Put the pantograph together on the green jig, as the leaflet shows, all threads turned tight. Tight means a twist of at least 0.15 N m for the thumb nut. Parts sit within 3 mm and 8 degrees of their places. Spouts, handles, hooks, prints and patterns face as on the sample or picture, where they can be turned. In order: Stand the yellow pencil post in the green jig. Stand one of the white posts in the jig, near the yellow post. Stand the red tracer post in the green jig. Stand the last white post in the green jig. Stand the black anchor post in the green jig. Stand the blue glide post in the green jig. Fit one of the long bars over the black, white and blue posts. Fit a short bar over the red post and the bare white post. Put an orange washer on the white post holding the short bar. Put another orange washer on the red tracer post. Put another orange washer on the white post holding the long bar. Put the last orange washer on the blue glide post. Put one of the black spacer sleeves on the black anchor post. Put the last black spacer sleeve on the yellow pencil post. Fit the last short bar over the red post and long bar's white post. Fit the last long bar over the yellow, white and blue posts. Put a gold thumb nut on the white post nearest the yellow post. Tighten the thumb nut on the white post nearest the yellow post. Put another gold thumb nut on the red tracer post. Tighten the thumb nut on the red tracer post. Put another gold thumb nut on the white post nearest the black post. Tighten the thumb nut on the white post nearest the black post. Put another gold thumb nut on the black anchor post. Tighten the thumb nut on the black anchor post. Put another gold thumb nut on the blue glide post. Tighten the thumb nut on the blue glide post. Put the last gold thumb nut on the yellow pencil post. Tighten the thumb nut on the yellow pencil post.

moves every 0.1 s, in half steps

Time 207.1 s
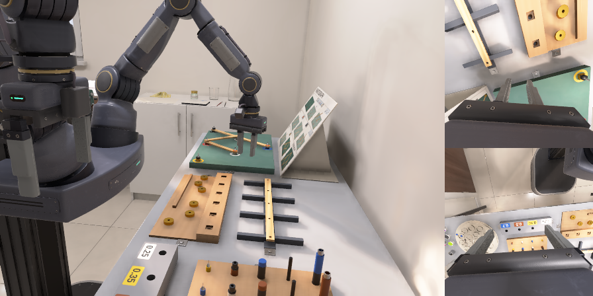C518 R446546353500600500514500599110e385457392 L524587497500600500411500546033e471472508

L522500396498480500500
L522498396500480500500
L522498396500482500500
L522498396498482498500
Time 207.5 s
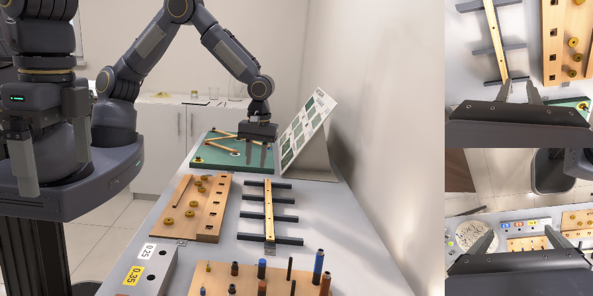C518 R446546353500600500514500599110e385457392 L529587476500600500406500534033e473478492

L522500394498482498500
L520502396500482500500
L520514406500482500500
L518528420498484498500
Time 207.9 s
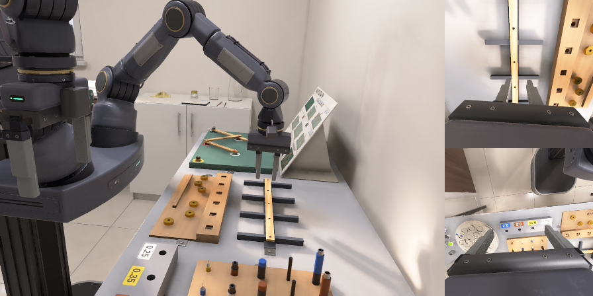C518 R446546353500600500514500599110e385457392 L534589451500600501402500519033e475487478

L511534452498488498500
L502532484498492500500
L500520498498494500500
hold
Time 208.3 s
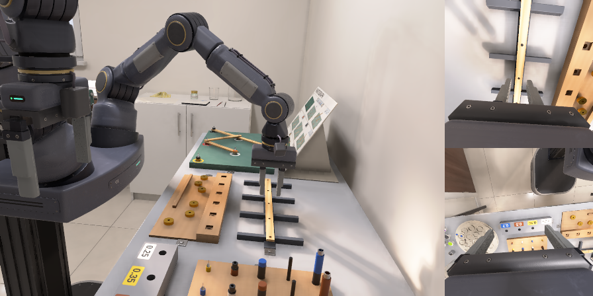C518 R446546353500600500514500599110e385457392 L536595444500600500401500512033e477494473

hold
hold
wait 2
L500498504
L500498506
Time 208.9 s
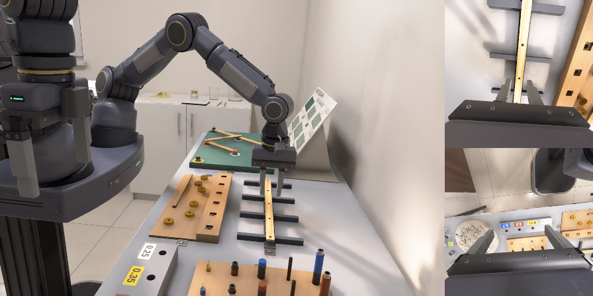C518 R446546353500600500514500599110e385457392 L536595444500600500401500511033e477494473

hold
hold
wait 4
L498510502
L496520502
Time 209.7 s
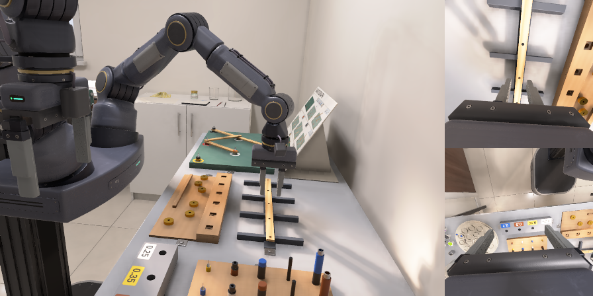C518 R446546353500600500514500599110e385457392 L536595445500600500401500511033e477494473

L496528502
L498530500
L498524500
L498514502
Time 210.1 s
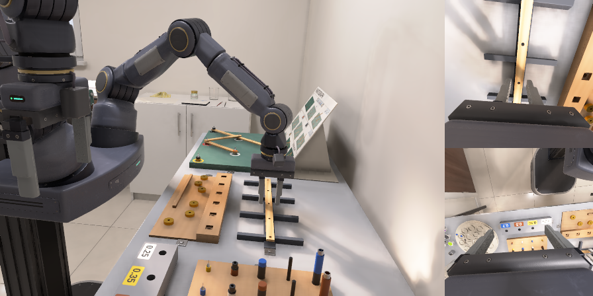C518 R446546353500600500514500599110e385457392 L536602444500600500401500511033e478498472

hold
L498502502
L498500502502502500468
hold
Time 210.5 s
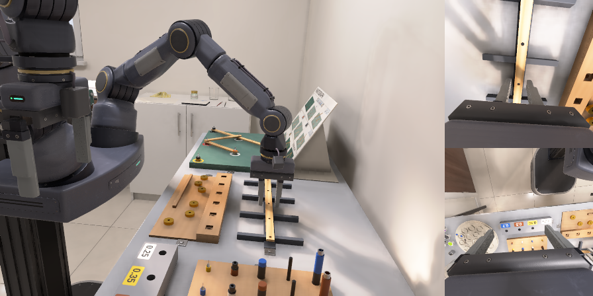C518 R446546353500600500514500599110e385457392 L536603444500600500401500512033e479498472

L500498502500500500500
hold
L498498502
hold
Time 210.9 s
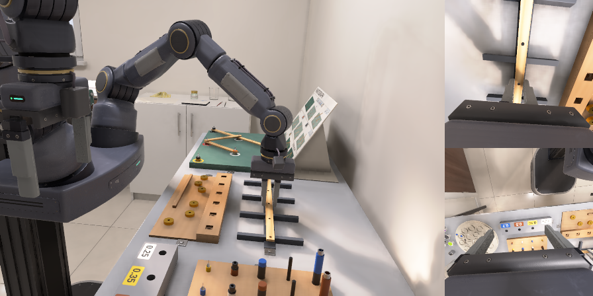C518 R446546353500600500514500599110e385457392 L536603444500600500401500512018e479498472

hold
hold
L498482502
L498462504
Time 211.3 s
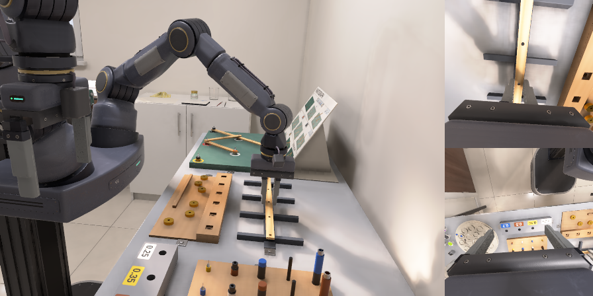C518 R446546353500600500514500599110e385457392 L536602444500600500401500512018e478498472

L494438518500508500500
L487426536500518500500
L477442563500522500500
L468466589500524500500
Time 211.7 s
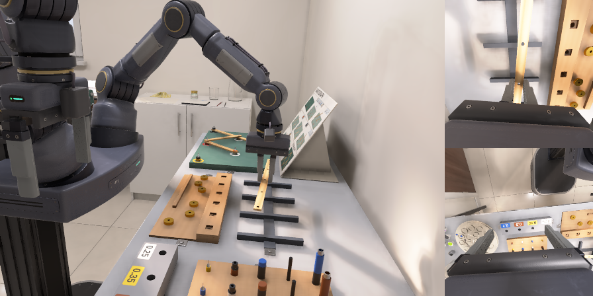C518 R446546353500600500514500599110e385457392 L532588455500600500403500525018e474486479

L466486603500526500500
L464494603500526500500e492458574
L466498603500526500500
L468498607500528500500
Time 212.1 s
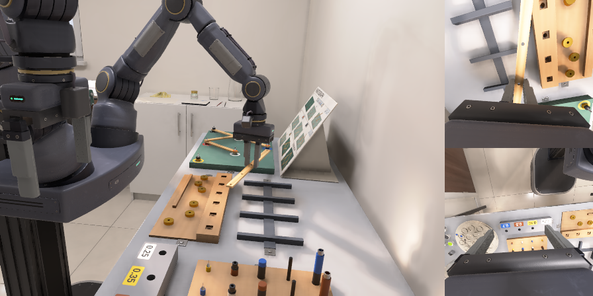C518 R446546353500600500514500599110e385457392 L525587477501600500410501544018e471475495

L470500607502528502500
L474500607502528502500
L478498608500528500500
L480498608500526500500
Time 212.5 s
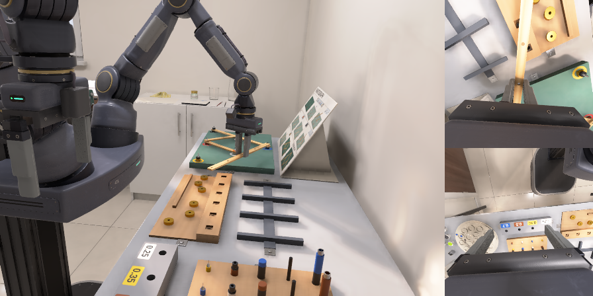C518 R446546353500600500514500599110e385457392 L520587498500600500420500560018e469471511

L483498610500526500500
L487498610500528500500
L491500612502528500500
L493502610502526500500
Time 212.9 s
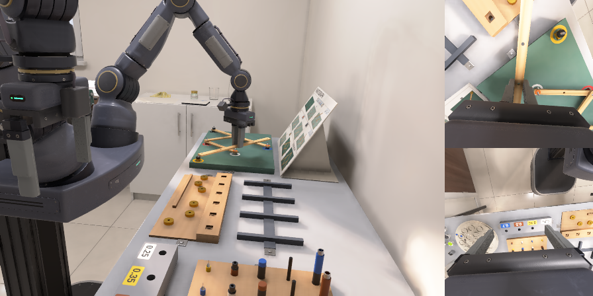C518 R446546353500600500514500599110e385457392 L517588524500600500436500577018e466469526

L494506600500524500500
L494514592500522500500
L497522558500514500500
L499526526
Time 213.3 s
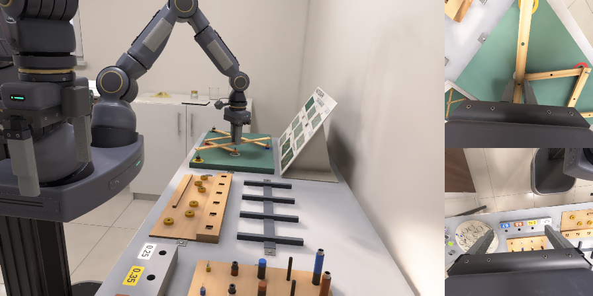C518 R446546353500600500514500599110e385457392 L517591541500600499447500585018e466472536

L498518508502502500500
hold
L498498500
hold
hold
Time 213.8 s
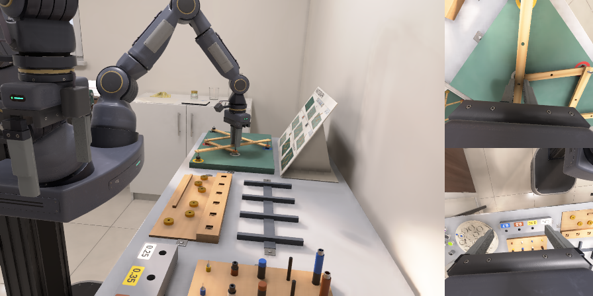C518 R446546353500600500514500599110e385457392 L517593541500600500447500585018e468473536

hold
hold
L498500498
hold
hold
L498498500
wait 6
L498500502
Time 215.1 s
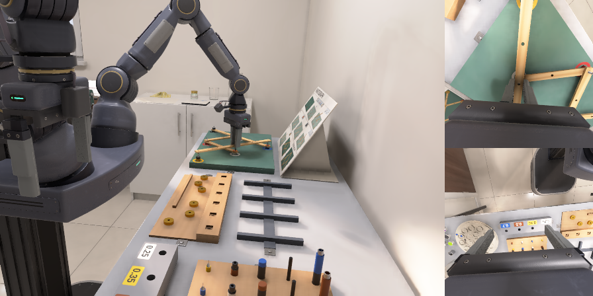C518 R446546353500600500514500599110e385457392 L517593541500600500447500585018e468473536

L500502502
L500506502
L498508502500500498500
L498508500
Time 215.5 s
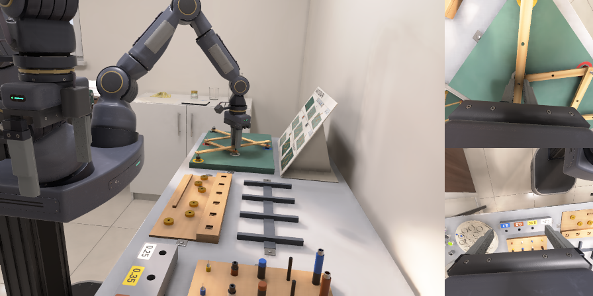C518 R446546353500600500514500599110e385457392 L517595541500600500447500585018e469474536

L498508500
L498510500
L498508500
L498508500
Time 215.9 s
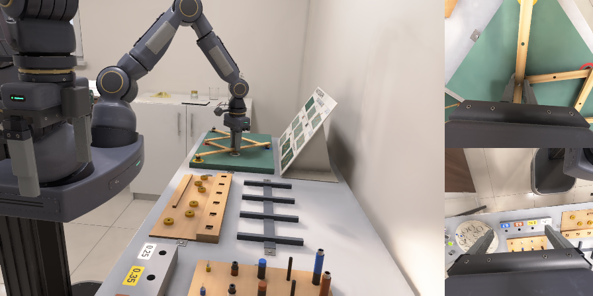C518 R446546353500600500514500599110e385457392 L517597541500600500447500585018e470475536

hold
L498502500
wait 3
L498498500500500500510
hold
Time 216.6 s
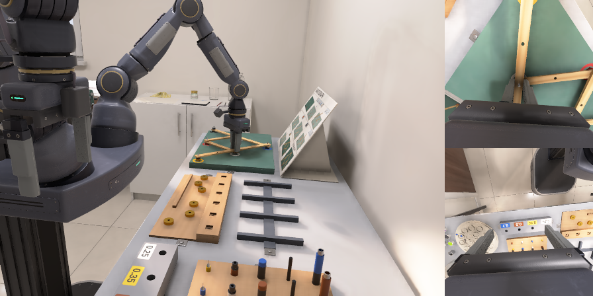C518 R446546353500600500514500599110e385457392 L516598541500600500447500585018e470476536

hold
hold
hold
hold
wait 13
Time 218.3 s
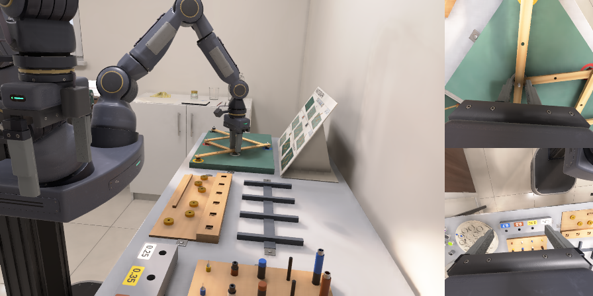C518 R446546353500600500514500599110e385457392 L517598541500600500447500585028e470476536

L500484502
L496468498500502500508
L487456476500510500500
L473454451500518500500
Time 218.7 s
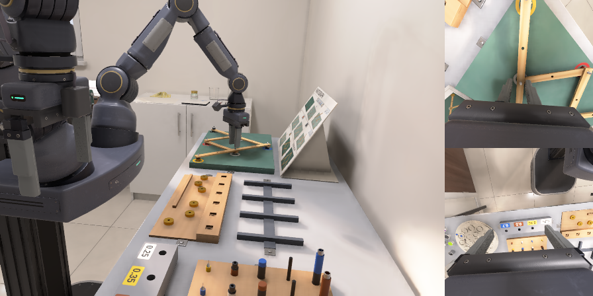C518 R446546353500600500514500599110e385457392 L515591537500600500452500588028e466472536

L464468429500524500500
L456486415500526500500
L454496411500528500500
L452498407500530500500
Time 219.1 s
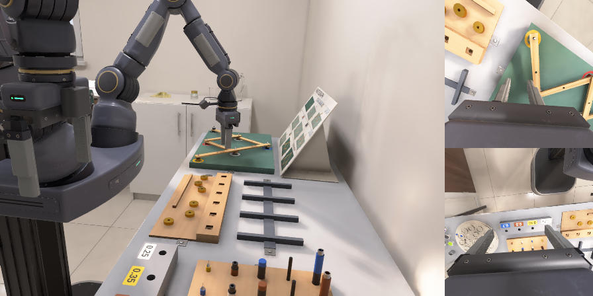C518 R446546353500600500514500599110e385457392 L505588519500600501471500596036e460466530

L452498407500530500500
L452500409498528500500
L452502409498528500500
L454508413500528500500
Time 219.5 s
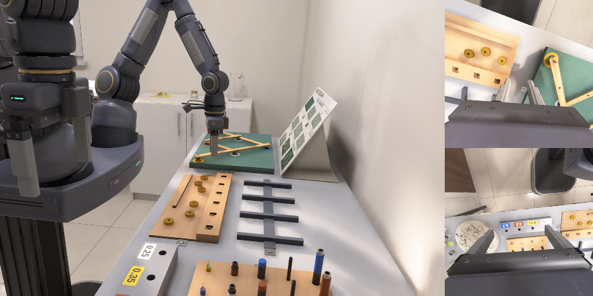C518 R446546353500600500514500599110e385457392 L495588498501600500492500600036e458464522

L460522423500528500500
L465538437500526502500
L481540466498520502500
L492534488498514500500
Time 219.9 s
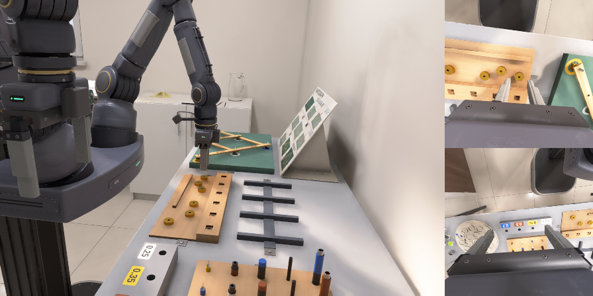C518 R446546353500600500514500599110e385457392 L490596487500600500510500600036e463467511

L498518500
L498504502500502500500
hold
hold
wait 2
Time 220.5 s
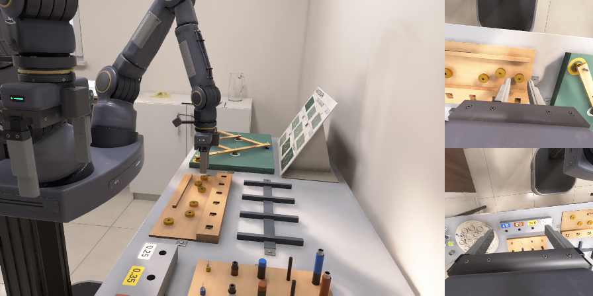C518 R446546353500600500514500599110e385457392 L490597487500600500512500599036e465468510

hold
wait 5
L498508504
L498518504
L498526504
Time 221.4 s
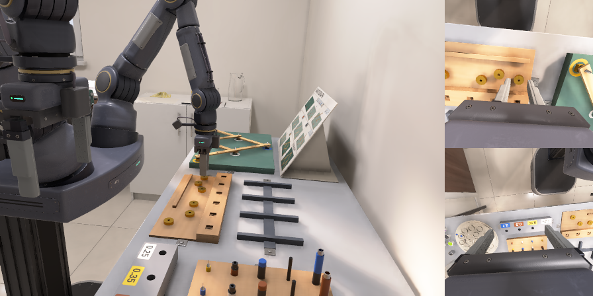C518 R446546353500600500514500599110e385457392 L490600488500600500512500599036e467469509

L498530502
L498524502
L498514502
hold
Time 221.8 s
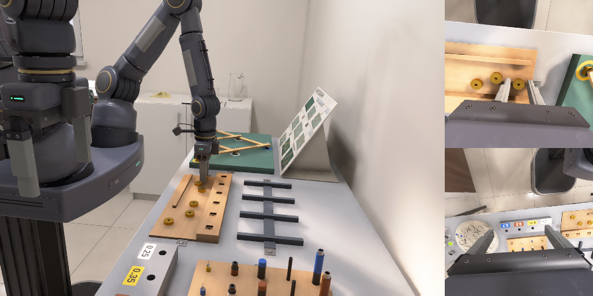C518 R446546353500600500514500599110e385457392 L490605488500600500512500599036e470472506

hold
L498500500500500500465
hold
hold
hold
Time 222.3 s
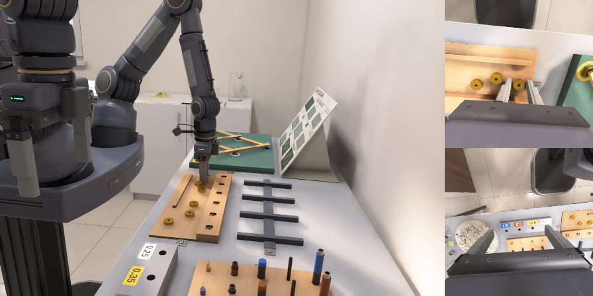C518 R446546353500600500514500599110e385457392 L490605488500600500512500599025e470472506

hold
hold
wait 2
L500484502
L500466502
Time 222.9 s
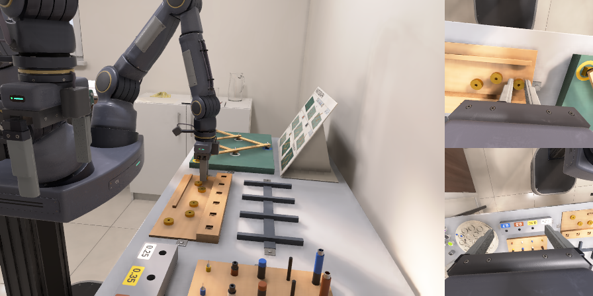C518 R446546353500600500514500599110e385457392 L490605488500600500512500599024e470472507

L500448504500492500500
L502440510500484500500
L511442528500476500500
L523450549500472500500
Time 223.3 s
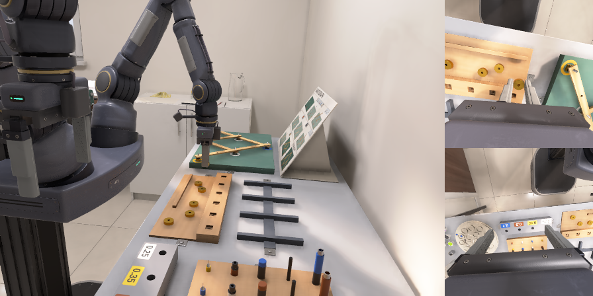C518 R445546353500600500514500599110e385457392 L491592491500600500501500600024e461465514

L531468565500470500500
L534484571500468500500
L534496573500466500500
L536498573500466498500
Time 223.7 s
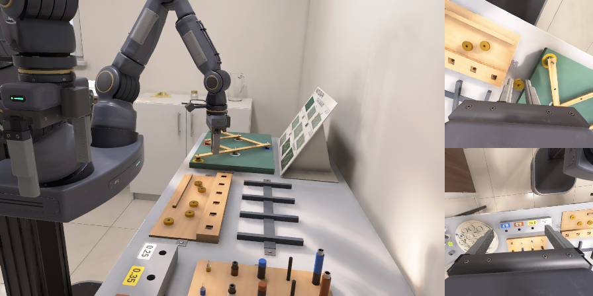C518 R446546353500600500514500599110e385457392 L499587505500600500476500597024e458464523

L534500573500466498500
L534498573500466500500
L534498573500466500500
L534500573500466500500
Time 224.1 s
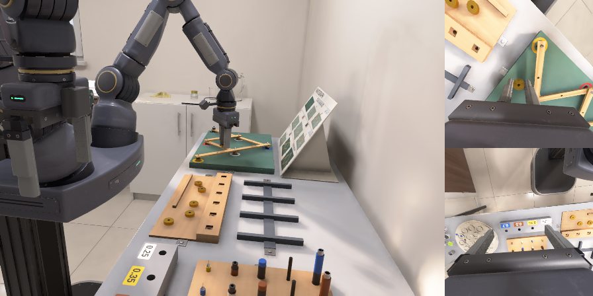C518 R446546353500600500514500599110e385457392 L506587521500600500452500588024e460466528

L534500573500466498500
L534502571500468498500
L531506565502470500500
L527512557502474500500
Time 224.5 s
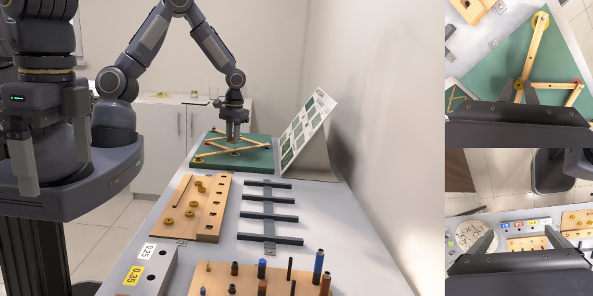C518 R446546353500600500514500599110e385457392 L514588536500600500432500574024e464469532

L517520536500482500500
L508522516500488498500
L500514504500474498500
L498502502500450500500
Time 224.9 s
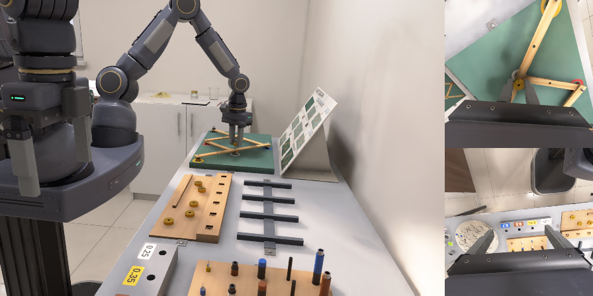C518 R446546353500600500514500599110e385457392 L517592541501600500421500562024e468473533

L498498500500426500500
L498498500500412500500e509500476
L498498500500406500500
L498500500500404500500
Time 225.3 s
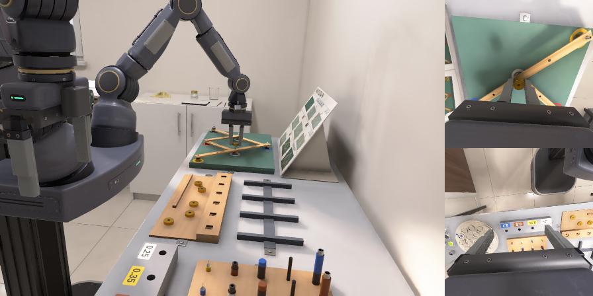C518 R446546353500600500514500599110e385457392 L517592541500600500400500504024e470472527

L498500500500400500500
L500498500500404498500
L498498500500402498500
L498498500500406500500
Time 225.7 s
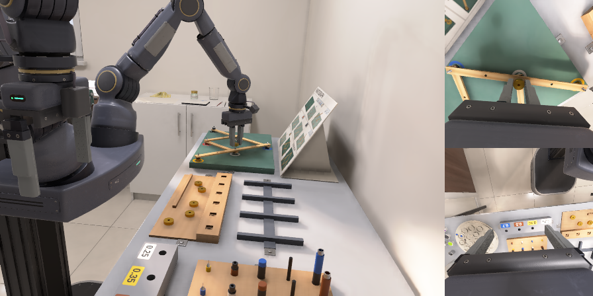C518 R446546353500600500514500599110e385457392 L517592541501600500424501435024e472473519

L498498502500416500500
L498498502500438500500
L498500500500466500500
hold
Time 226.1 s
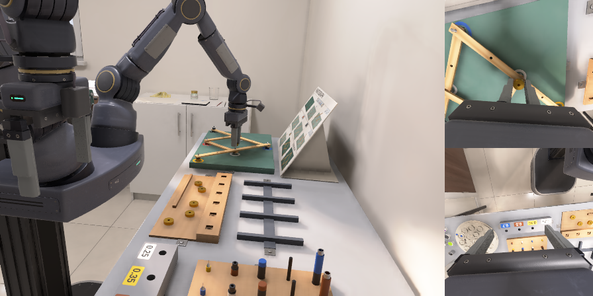C518 R446546353500600500514500599110e385457392 L517592541500600500463500407024e474474513

hold
hold
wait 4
L496500502
L496504502
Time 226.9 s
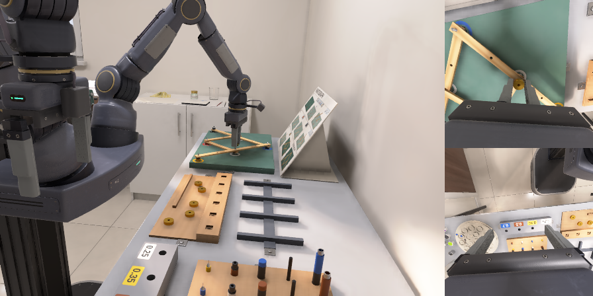C518 R446546353500600500514500599110e385457392 L517592541500600500463501407024e474474513

L498506502
L498508500
L498510500
L498508500
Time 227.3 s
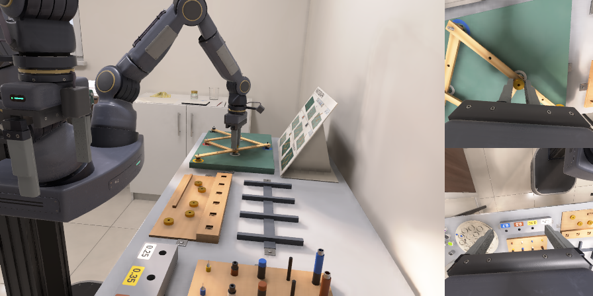C518 R446546353500600500514500599110e385457392 L517595541500600501463501407024e475475514

hold
hold
L498500502498526500500
L498500502498554500500
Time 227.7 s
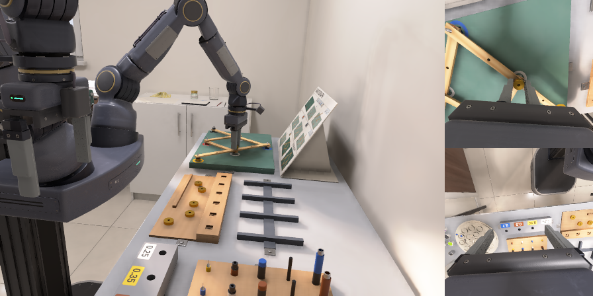C518 R446546353500600500514500599110e385457392 L517595541500600500456500410024e475475515

L498500502500578500500
L498500500502596500500
L498500502500602500500
L498500502500604500500
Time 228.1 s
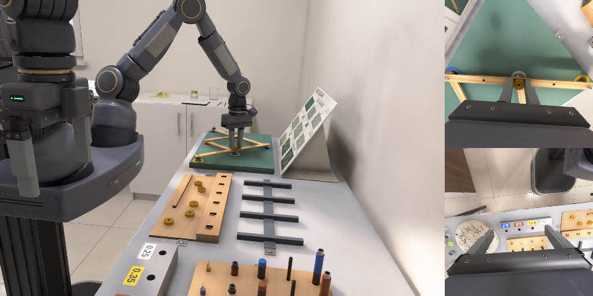C518 R446546353500600500514500599110e385457392 L517595541500600500409500458024e473474522

L498500502500600500500
L498500502500600500500
L498500502500604500500
L498500502500606500500
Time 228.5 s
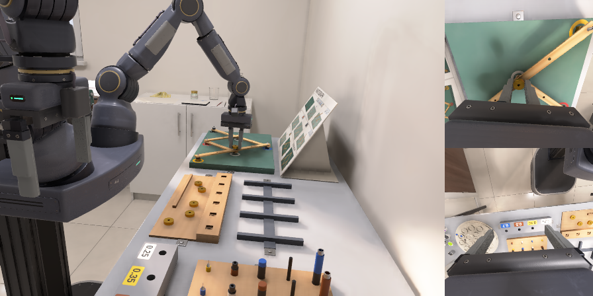C518 R446546353500600500514500599110e385457392 L517595541500600500406500533024e471474530

L498500502500604500500
L498500502500604500500
L498500502500604500500
L498500502502604500500
